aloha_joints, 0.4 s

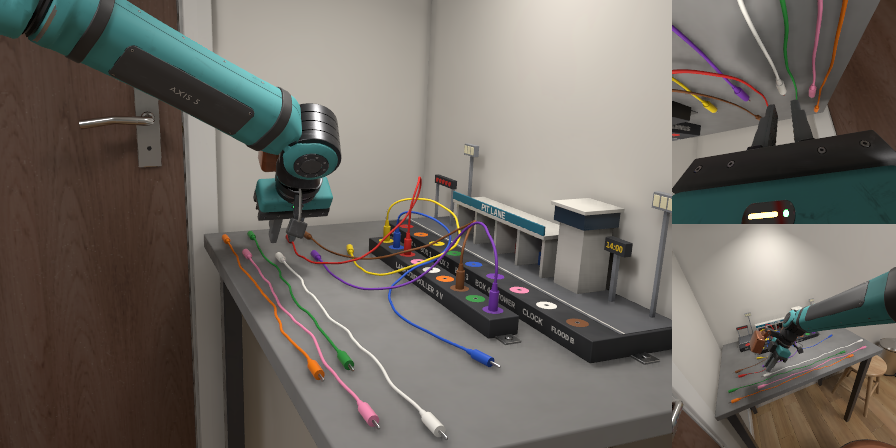R joints -14 -5 122 46 61 -100, 546 267 52, -1 65 -76, -100 -2 0, 20. Camera 292 -757 342, 31 92 -25, 95 -32 1
[-0.246, -0.088, 2.138, 0.806, 1.068, -1.739, 0.18]

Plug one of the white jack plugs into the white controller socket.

[-0.185, -0.036, 2.242, 1.128, 1.095, -2.044, 0.18]
